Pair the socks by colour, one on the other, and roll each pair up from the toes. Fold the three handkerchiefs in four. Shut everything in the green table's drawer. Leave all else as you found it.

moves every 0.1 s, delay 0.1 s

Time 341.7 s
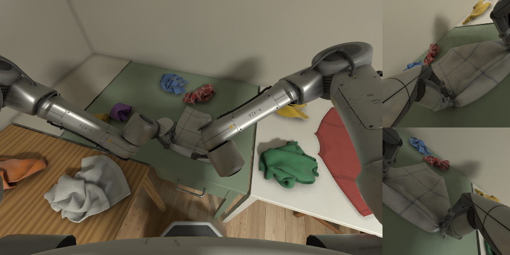C553 R528648326500600500531500595000t517544635i525553635m503552635r489550631e587556334 L479648346500600500456500410000t517460636i525448635m508449636r488448632e391553323 E500553

Rt505539479 Lt507454476
R502503500t505539479 Lt507454476
Rt505539479 L501502501t507454476
Rt505539479 Lt507454476
Rt505539479 Lt507454476
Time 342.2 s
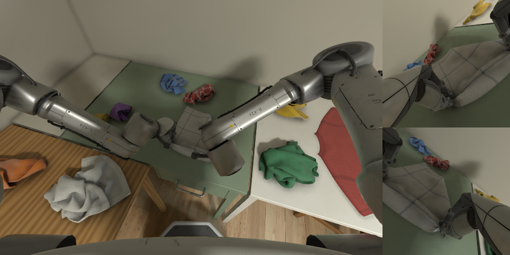C553 R528648326500600500531500595000t517544635i525554636m503552635r489550631e587556334 L479648346500600500456500410000t517460636i525448635m508449636r488448632e391553323 E500553

Rt505539479 Lt507454476
Rt505539479 Lt507454476
Rt505539479 Lt507454476
Rt505539479 Lt507454476
Rt505539479 Lt507454476
Rt505539479 Lt507454476
Rt505539479 Lt507454476
R502499500499500501500t505539479 L501499500t507454476
R502493501498500501500t505539479 L501493501498499501500t507454476
R502486501497501501500t505538479 L501486501497498502500t507454476
R502481500497501501500t504532481 L501480501497498502500t507454476
R503479501496500502500t504531482m501498499 L502478501497499502500t506454476e506473505
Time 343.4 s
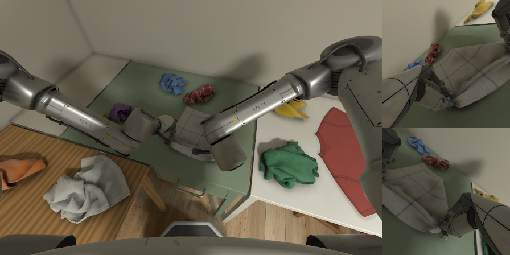C553 R528643326499600496532504595000t519551632i526556636m505543630r489550631e590551333 L479643346499600496458496409000t517460636i526448635m509449636r488448632e391547324 E500553

R505477503495499502500t504531482i493475488 L503477501495499502500t506454476
R507475504494499502500t504531482m500498499 L506476503494499503500t506454476
R509474504493499502500t499494502i499497499m501511505r500502500 L508473504493499503500t506454476
R511472505493499503500i499499499r500504500 L510471503493498503500t506454476
R513470506493499503500i498498499e528468483 L512469503494498503500t506454476e522459504
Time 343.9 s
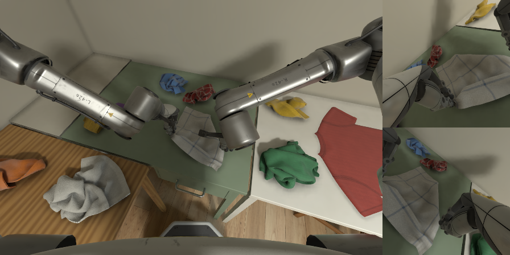C553 R532630328495599485530516594000t519550633i527558637m506546631r489553631e602537328 L482630348495599485460484410000t517460636i526448635m509449636r488448632e398530326 E500553

R510475505494499502500t500508497i496489496m500506503 L510475502495499503500t506454476
Rt501511495i497488495m500503501 L505487501t506454476
R501497500t501505498i498491497m500505503 L500497500t506454476
Rt500500499i499494498m500506503 Lt506454476
Rt499496501i499496499m500507504 Lt506454476
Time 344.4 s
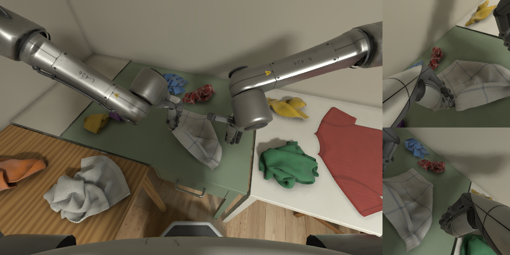C553 R535624330494598480529521593000t519551632i527558637m506548632r489555631e608530324 L484624349492598480461479410000t517460636i526448635m509448636r488448632e403521327 E500553

Rt499497500m500506503 Lt506454476
Lt506454476
R501501499 Lt506454476
Lt506454476
Lt506454476
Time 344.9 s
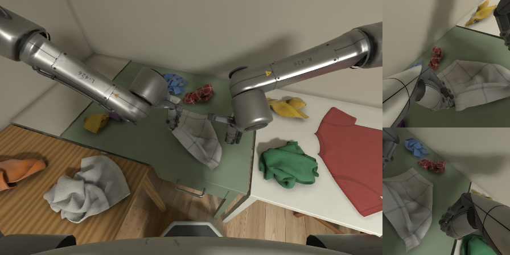C553 R535624330494598480529521593000t518549632i527558637m506549633r489555631e608530324 L484624349492598481461479410000t517460636i526448635m509448636r488448632e403521327 E500553

Lt506454476
Lt506454476
R498501498t500498500i499497499m500506503 Lt506454476
R492507494502500499500t499492501i500503500m500511503r500506500 Lt506454476
R485514490505501498500t497482501i501514501m500521504r500515501 Lt506454476
R482517488506502498500t496477501i501519500m500521501r500519501 Lt506454476
R483517488505502498500t497482501i500517500m500514500r500511499 Lt506454476
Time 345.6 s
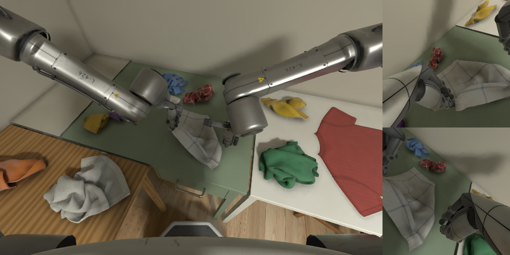C553 R531628327495599484530517594013t516536633i527566637m506565636r489566632e599536329 L484624349492598481461479410000t517460636i526448635m509448636r488448632e402521327 E500553

R485516489505502498500t498491500i498508499m500508499r500508499 Lt506454476
R487516490505502499500 Lt506454476
R490515491505502499500 Lt506454476
R493514494505502498500t500500501 Lt506454476
R495514495504501498500 Lt506454476
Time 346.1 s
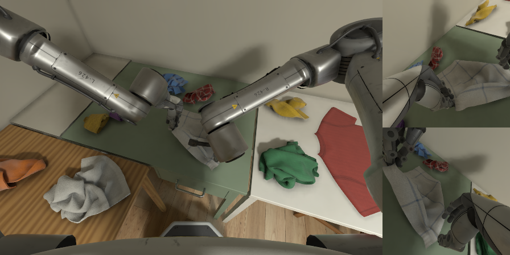C553 R524637323497600493534508594038t514523633i525578636m506577635r489577631e585548335 L484624349492598481461479410000t517460636i526448635m509448636r488448632e403521327 E500553

R497514496503501499500t500502500i500499499m501500500 Lt506454476
R498513497 Lt506454476
R498512497502500499500t500501500 Lt506454476
R498511498502500499500 Lt506454476
R498511498502501500500 Lt506454476
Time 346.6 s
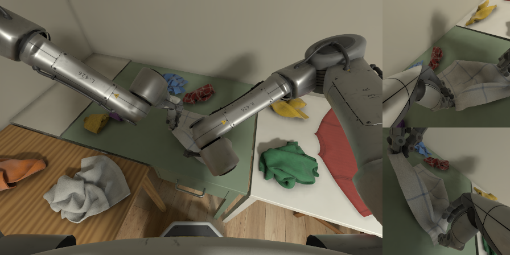C553 R523644322499600497535503594036t514525634i525577635m507577635r489577631e580555335 L484624349492598481461479410000t517460636i526448635m508448636r488448632e403521327 E500553

R499511498502501500500 Lt506454476
R500510498 Lt506454476
R500505499501500499500 Lt506454476
Lt506454476
R500501499500500500500 Lt506454476
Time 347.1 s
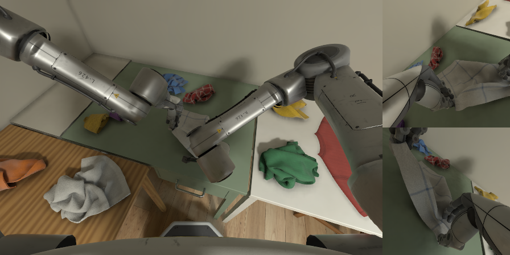C553 R522648322500600500536500593036t514525634i525576635m507577635r489577631e578558336 L484624349492598481461479410000t517460636i526448635m508448636r488448632e403521327 E500553

Lt506454476
Lt506454476
Rt500501500r500499500 Lt506454476
Rt501504500i500497500m500496500r500495500 Lt506454476
Ri500496500 Lt506454476
R500501500t501505500i500496500m500496500r500495500 Lt506454476
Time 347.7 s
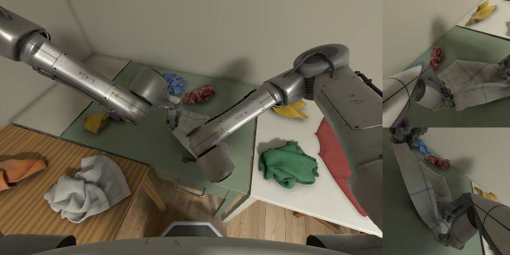C553 R522648322500600500536500593031t515527634i525574635m507574635r489573631e578558336 L484624349492598481461479410000t517460636i526448635m508448636r488448632e403521327 E500553

Rt501504500i500496500m500496500r500495500 Lt506454476
Rt501504500i500496500m500496500r500495500 Lt506454476
Rt501505500i500496500m500496500r500495500 Lt506454476
R501502499t501505500i500496500m500496500r500495500 Lt506454476
Rt501505500i500496500m500496500r500495500 Lt506454476
